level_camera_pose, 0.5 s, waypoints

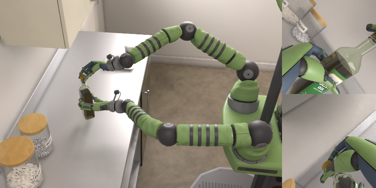R -309 1118 1449, -71 47 -51, -59 -1 81, 15, tips 16 22 148, 16 67 144, 6 37 73. L -306 1269 1470, -68 14 72, 73 0 69, 65, tips 15 -5 147, 23 -84 145, 6 -85 146. Camera 1400, 0 64 76, 100 0 0
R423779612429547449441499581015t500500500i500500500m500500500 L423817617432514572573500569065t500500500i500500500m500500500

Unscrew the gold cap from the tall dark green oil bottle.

R423779612450547428418500557000t501515500i501474490m501500495 L423818618432514572573500569049t501464501i497535491m500517496
